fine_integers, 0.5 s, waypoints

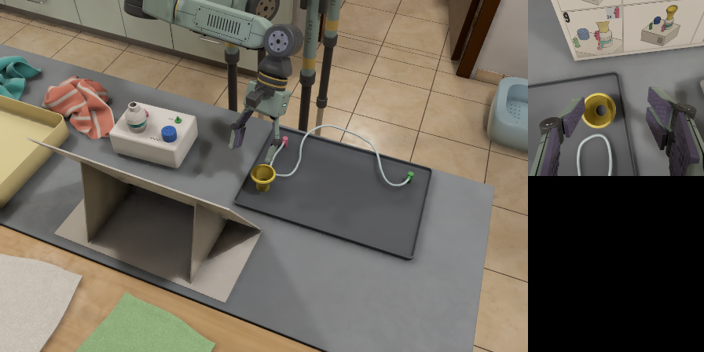R 692 215 120, 49 -6 -87, -11 -99 0, 74. Camera 1402 551 938, -60 -26 -76, -41 91 2
69153,21508,12046,30020,-1625,7985,7424

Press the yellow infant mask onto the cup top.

69070,24227,10335,30412,1915,9053,7425
